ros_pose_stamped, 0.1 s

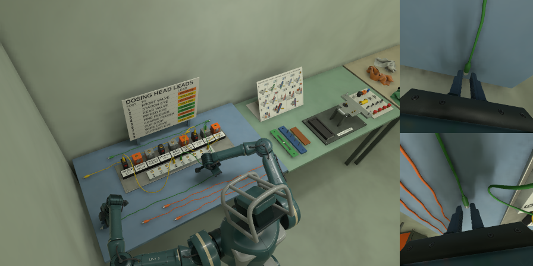R 460 -123 36, 2 -42 -91, 100 4 1, 18. L 438 554 36, 0 41 -91, -100 -2 -1, 18. Base. Camera -211 456 1451, 53 -34 -77, -47 -88 7
right_pose: {position: {x: 0.4596, y: -0.1235, z: 0.0360}, orientation: {x: 0.678, y: 0.702, z: -0.148, w: 0.160}}
right_gripper: {position: 0.0182}
left_pose: {position: {x: 0.4383, y: 0.5538, z: 0.0361}, orientation: {x: -0.700, y: 0.683, z: 0.146, w: 0.151}}
left_gripper: {position: 0.0178}
base: {forward: 0.0000, left: 0.0000, turn_left: 0.000}

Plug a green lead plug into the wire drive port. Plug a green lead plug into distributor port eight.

right_pose: {position: {x: 0.4596, y: -0.1235, z: 0.0200}, orientation: {x: 0.676, y: 0.704, z: -0.147, w: 0.160}}
left_pose: {position: {x: 0.4386, y: 0.5518, z: 0.0201}, orientation: {x: -0.699, y: 0.683, z: 0.147, w: 0.150}}
